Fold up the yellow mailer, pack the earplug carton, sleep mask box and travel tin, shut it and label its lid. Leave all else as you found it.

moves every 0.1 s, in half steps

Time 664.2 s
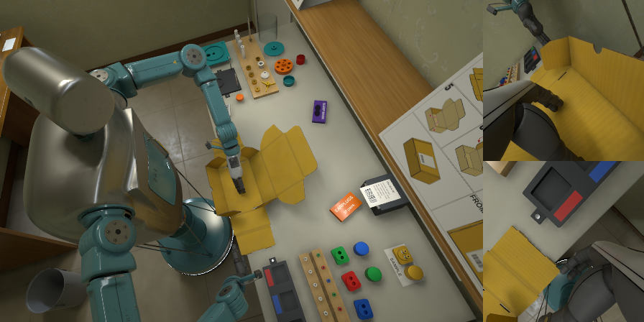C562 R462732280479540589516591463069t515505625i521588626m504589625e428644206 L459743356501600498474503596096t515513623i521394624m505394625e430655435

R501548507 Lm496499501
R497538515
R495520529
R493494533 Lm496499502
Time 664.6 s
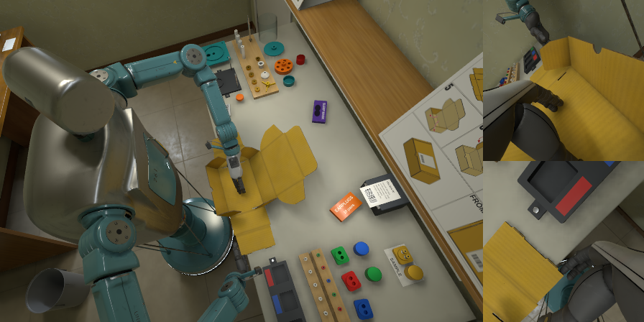C562 R461739284479540589516591463069t515505625i521588626m504589625e431650208 L459743356501600497474503597096t515513623i521394624m504394625e430655435

R496470524
R505454516502494499500
R517450519503486498500
R528452526506474495500
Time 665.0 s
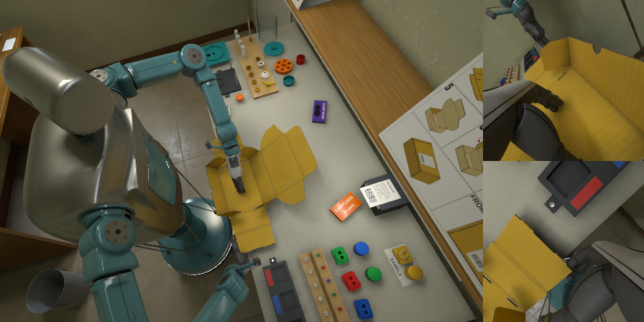C562 R461731288476540588518591464069t515505625i521589625m504589625e431647208 L459743356502600497474503597096t515512623i521394624m504394626e429655435

R533452536511460491500 Lt500499500m496499500
R533454540514450489500e537518522
R534460544516442485500e546526530
R528472536515452486500i501498500e539524528 Lt500498500
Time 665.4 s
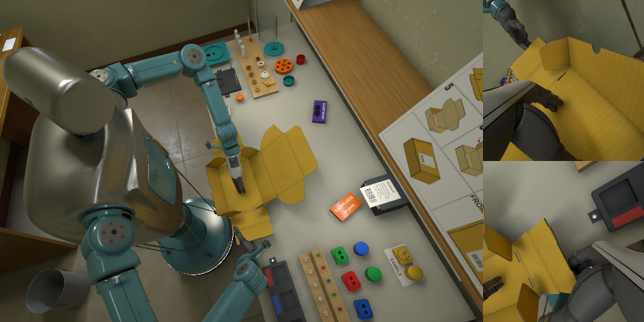C562 R467721296450535579535592481070t515505625i521590625m504589625e438651212 L459743356501600497474503597096t515512622i521394624m504393625e430655435

R515488519508476494500e521510514
Ri501498500e505502504 Lt500497500
Lt500497500m497500501
R502502499 Lt500495501
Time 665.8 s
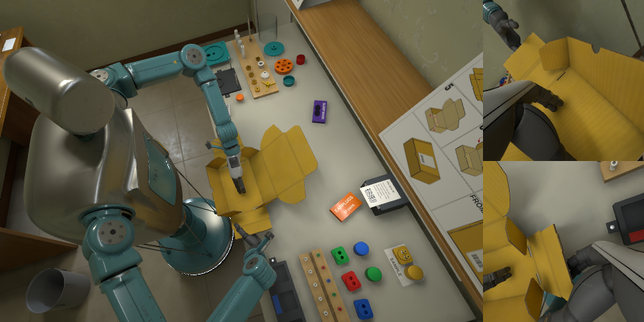C562 R468719298443534574540591488069t515505625i521589625m504589625e440653214 L459743356501600498474503597096t515511622i521394624m504393625e430655435

hold
hold
Lt501496501m498501501
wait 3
Ri500498500
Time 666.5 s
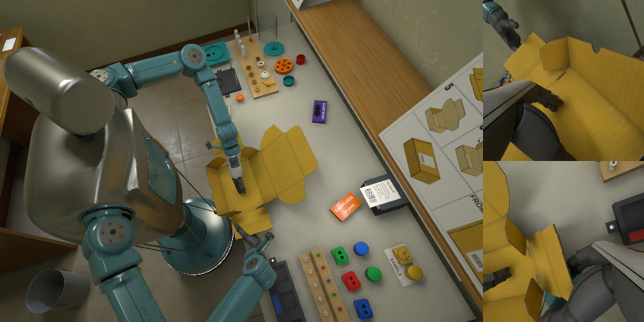C562 R468720298443534575540591488069t515505625i521589625m504589625e440653214 L459743356501600498474502597096t516510622i521394624m504393625e430655435

Lm498502501
hold
Re492514499
Re487526500 Lm498502502
Re486526498
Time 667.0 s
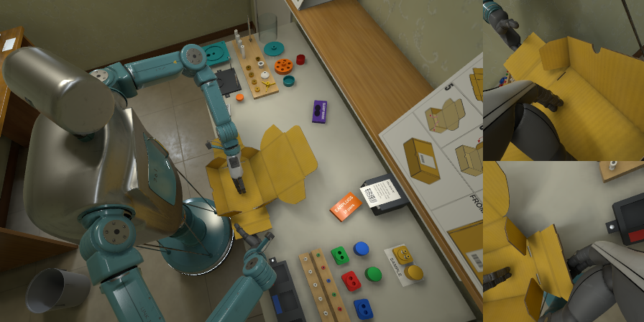C562 R468720298443534575540591488069t515505625i521588625m504589625e439655214 L459743356501600498474502597096t516510622i521394624m504393625e430655434

Re487526500
Re486528501
Re484530502 Lm498502501
Ri499499501e482532503
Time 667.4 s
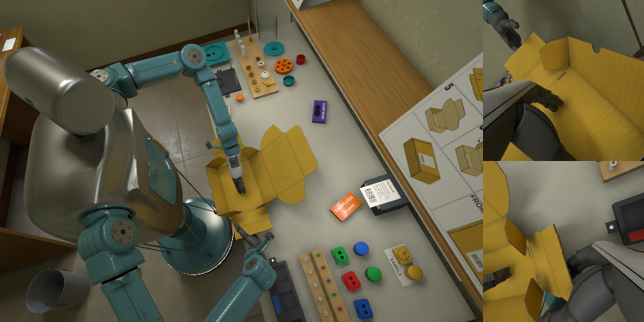C562 R468720298443534575540591488069t515505625i521588625m504589625e436661214 L459743356501600498474503597096t516510622i521394624m504393625e430655435

Re482536506 Lt500497501
Re481540507
Ri500499500e479546512
Re478548514 Lm498502501
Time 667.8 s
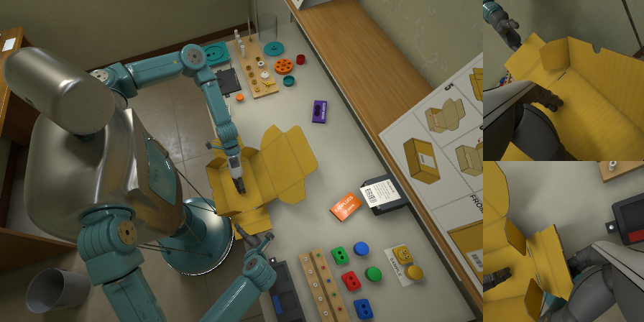C562 R468720298443534575540591488069t515505625i520589626m504589625e432669216 L459743356501600498474503597096t516510623i521394624m504393625e430655435

R501502502500498500500e477552520
R495498506510476487500i501499499e483544521
R487490515526448468500e493530518
R475490520532442447500
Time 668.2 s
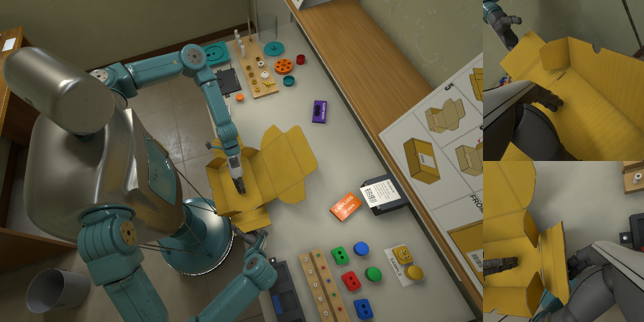C562 R466718299432537564554584509069t515505625i521589625m504589625e429678220 L459743356501600498474502597096t516510623i521394624m504393625e430655434

R463494518533456431500
R459500512528478428500e428466452 Lt499497501
R457506510524496433500
R459510512524506436500i501499501
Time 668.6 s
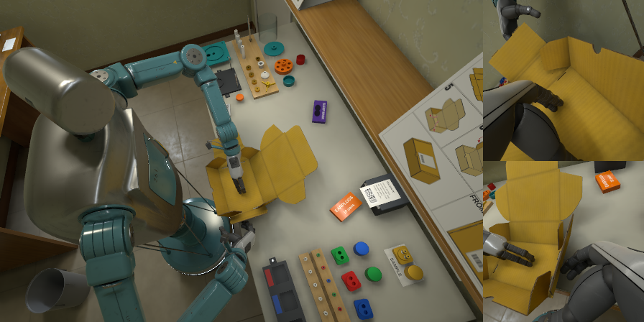C562 R458719302448556564585544530069t515505625i521589625m504589625e415673212 L459743356501600498474502597096t516510623i521394624m504394625e430655434

R457514516528512428500 Lt499497500
R453518518530518418500 Lm497502502
R452522527526532419500i500498500
R457524536522546424500i500498500 Lt500497501
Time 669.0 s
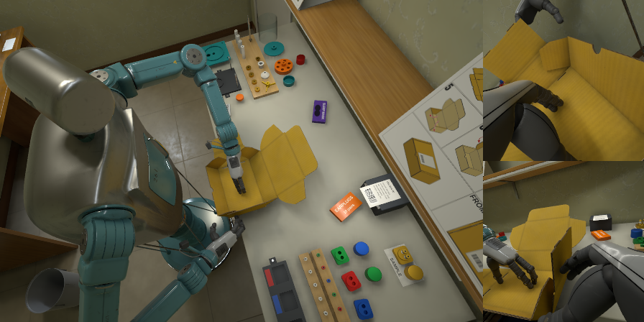C562 R451723307496560580598485516069t515505625i521588626m504589625e385676214 L459743356501600498474503597096t515509623i521394624m504394625e430655435

R476518544518544435500
R502514542511534449500
R528508536507520459500
R540506532502508470500
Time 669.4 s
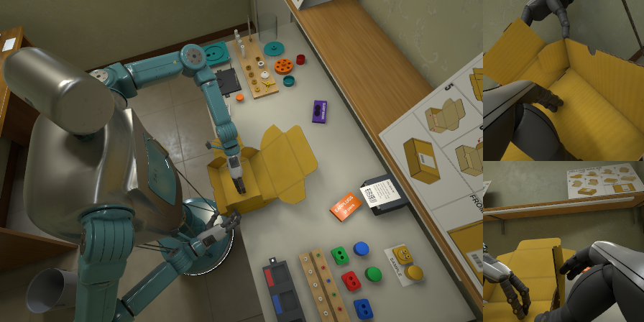C562 R453724315533548581587451493068t523505624i521587626m504589625e373686227 L459743356502600498474503597096t515509623i521394624m503394626e430655435

R532506528495488474500t495501500i500501500 Lm498502501
R518508529485464474500t490498500 Lt501499500m499502501
R508500527480454475500t490497499
R500496520477452480500t493500499
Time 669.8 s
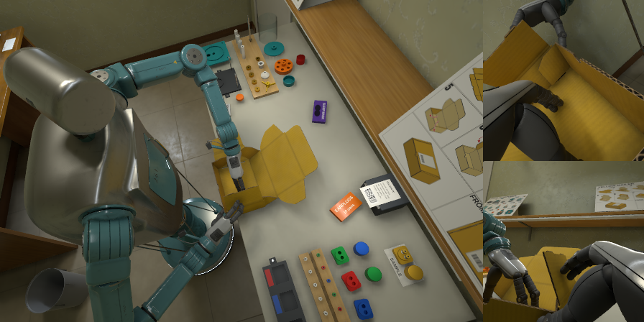C562 R455724320522551583575437519071t515503624i521589625m504589625e390687222 L459743356501600498474503597096t516509623i521394624m504394626e430655435

R499498521473454485500i501500500 Lm498502501
R502500522472456486500t496502500 Lt500498500
R501500514480468490500t498502500
R502502506489484496500t499503501 Lt500499500
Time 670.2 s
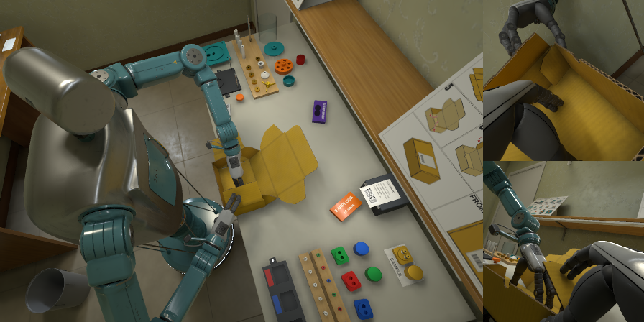C562 R454724323507563578561436547072t513502624i521589625m504589625e409681216 L459743356501600498474502597096t516509623i521394624m504394625e430655435

Rt499504501 Lm498502501
Rt499504501
Rt500502501
Rt501506500i499496500m501498500
Rt502513500i499491500m501495500
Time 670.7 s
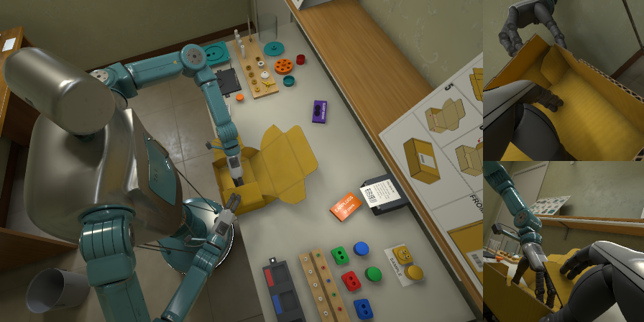C562 R454724323506563577561436548069t514504625i521587625m504590625e411680216 L459743356501600498474502596096t516509623i521394624m504394625e430655434

Rt502523499i499486500m501492500
Rt502523498i500487499
Rt501510499i500495500m500497500
Rt500508498i500492499m500490499 Lm498501501
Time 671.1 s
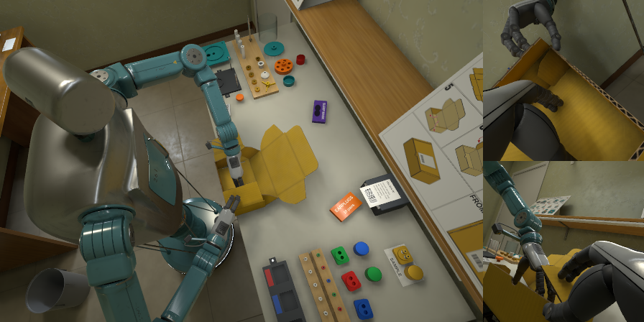C562 R454724323506563577561436548046t517520624i521577625m504584625e411680216 L459743356501600498474502596096t516509623i521394624m504394625e430655434

Rt499504499i500495499m500491499
Rt499502500i500496500m500493500
Rt499500500i500501500
Rt499500500
R503502500t499500500i500502500
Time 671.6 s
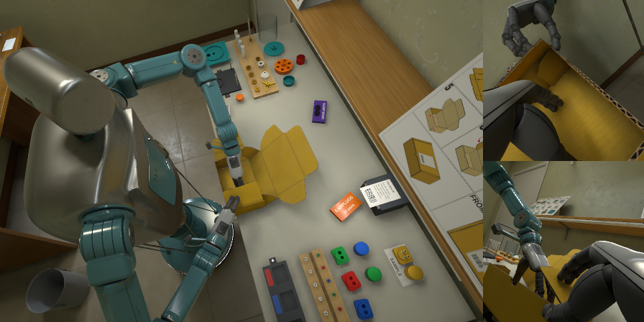C562 R454724323506563577560436548043t517518624i521574625m505579625e411680216 L459743356501600498474502596096t515509623i521394624m504394625e430655434

Rt499500500m500498500
Rt499499500i500502500
hold
hold
